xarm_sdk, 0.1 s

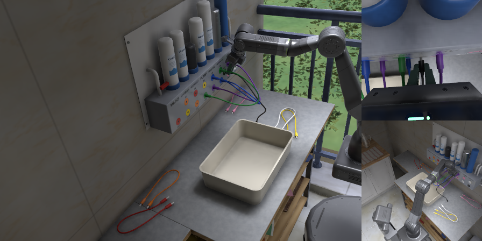R 715 61 1159, 39 -1 -92, -2 -100 0, 12. Base. Camera -14 1428 1992, 51 -64 -58, -83 -54 -13
arm.set_servo_cartesian([715.3, 61.4, 1158.8, 179.8, -23.0, -1.2])
arm.set_gripper_position(96)
base.move(0.0, 0.0, 0.0)

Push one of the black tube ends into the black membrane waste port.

arm.set_servo_cartesian([719.1, 61.0, 1159.1, 179.8, -23.7, -1.3])
arm.set_gripper_position(0)
base.move(0.2, 0.0, 0.0)
